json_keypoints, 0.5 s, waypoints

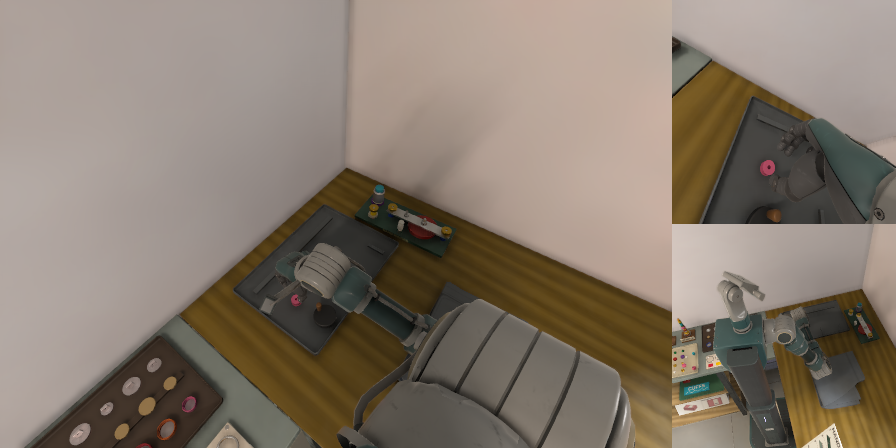R 422 -245 59, 0 -1 -100, 99 -12 0, 35, tips 15 22 124, 24 72 125, 7 72 125, -10 40 66, -22 39 59. Base. Head -46 48. Camera 106 -60 683, 47 -48 -74, -72 -70 0
{"arm": {"points": [422.3, -244.0, 179.1, 394.8, -241.4, 59.1, 449.8, -248.1, 59.2], "thumb": [15.0, 21.8, 124.4], "index": [23.9, 72.2, 124.9], "middle": [6.6, 72.1, 125.2], "ring": [-10.1, 40.3, 66.0], "little": [-21.6, 39.5, 59.2]}, "base": [0.0, 0.0, 0.000], "head": [-0.797, 0.838]}

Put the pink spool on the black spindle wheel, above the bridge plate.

{"arm": {"points": [421.4, -243.9, 136.9, 394.1, -241.4, 16.8, 449.4, -248.1, 17.0], "thumb": [15.1, 21.7, 124.4], "index": [23.9, 72.3, 124.9], "middle": [6.6, 72.4, 125.2], "ring": [-10.1, 40.4, 66.1], "little": [-21.1, 39.3, 59.5]}, "base": [-0.1, 0.0, 0.000]}
